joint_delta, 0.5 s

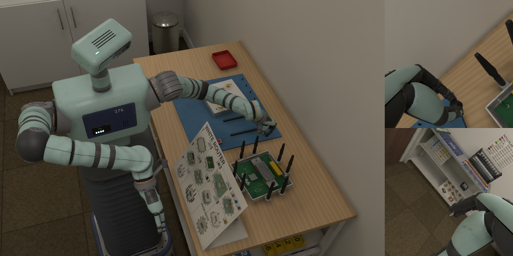R joints 124 32 -101 99 -120 77 -105, 476 42 349, 0 0 -100, 100 0 0, 81, tips 13 -10 103, 18 89 104, 3 90 105. L joints -29 40 43 115 56 -113 103, 160 658 146, 1 1 -100, 3 -100 -1, 2, tips 13 -29 104, 13 -49 105, 5 -38 53. Torso joints 322. Base. Camera 1042 -99 1405, -61 27 -74, 38 93 2

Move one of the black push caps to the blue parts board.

R499498499497500499500500 L359373484513349750392498t501486495i502513495m500500500 B500500500
